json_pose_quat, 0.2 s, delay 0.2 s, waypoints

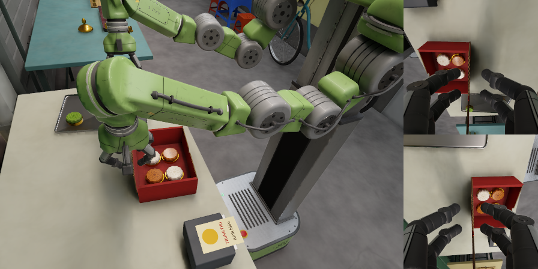R 601 -189 271, 4 31 -95, -99 14 1, 30, tips 19 -23 147, 18 23 147, -18 22 147, -18 -23 147. L 647 123 271, -5 -30 -95, 99 -15 0, 30, tips 18 23 147, 18 -23 147, -18 -23 147, -18 23 146. Base. Camera 674 521 722, -33 -64 -69, -92 38 9
{"right": {"position": [0.601, -0.189, 0.271], "rotation": [0.116, -0.646, 0.747, 0.105], "gripper": 0.030, "thumb": [0.019, -0.023, 0.147], "index": [0.018, 0.023, 0.147], "middle": [-0.018, 0.022, 0.147], "ring": [-0.018, -0.023, 0.147]}, "left": {"position": [0.647, 0.123, 0.271], "rotation": [0.099, 0.749, 0.644, -0.119], "gripper": 0.030, "thumb": [0.018, 0.023, 0.147], "index": [0.018, -0.023, 0.147], "middle": [-0.018, -0.023, 0.147], "ring": [-0.018, 0.023, 0.146]}, "base": [0.000, 0.000, 0.000]}

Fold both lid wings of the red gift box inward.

{"right": {"position": [0.600, -0.186, 0.269], "rotation": [0.116, -0.645, 0.748, 0.103], "gripper": 0.029, "thumb": [0.019, -0.021, 0.147], "index": [0.018, 0.022, 0.147], "middle": [-0.018, 0.021, 0.147], "ring": [-0.018, -0.021, 0.147]}, "left": {"position": [0.645, 0.123, 0.269], "thumb": [0.018, 0.022, 0.147], "index": [0.018, -0.022, 0.146], "middle": [-0.018, -0.022, 0.146], "ring": [-0.018, 0.022, 0.146]}}
